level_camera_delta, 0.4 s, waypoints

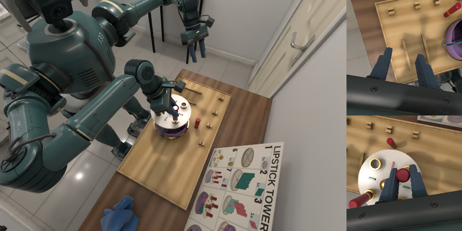R 6 487 303, 45 89 -2, -3 0 -100, 20. L 115 490 589, 28 88 -38, -80 0 -60, 42. Base. Camera 701, 0 86 50, 100 0 0

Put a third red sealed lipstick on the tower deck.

R500504499500500500480 L500500500 B500500500
